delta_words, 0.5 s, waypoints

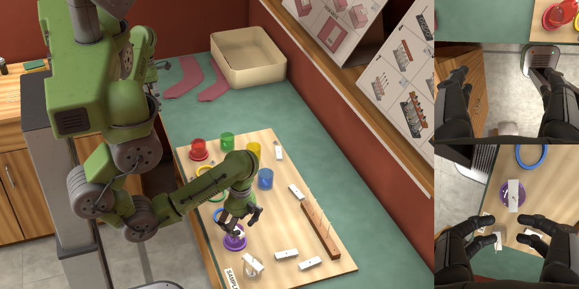R 48 1165 983, 0 100 0, 75 0 66, 33, tips 18 -25 131, 18 24 130, -18 24 130, -18 -24 130. L -268 1095 1553, 0 100 0, 30 0 -96, 126, tips 18 74 147, 18 -74 147, -18 -74 147, -18 74 147. Base. Camera 1301, -1 65 76, 100 2 0

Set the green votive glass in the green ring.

R right 18 up 13 away 3 close 1t500500500i500499500m500500500r500500500 L right 20 down 9 away 17 cw 5 close 12t500489500i500511500m500511500r500489500 B500499500
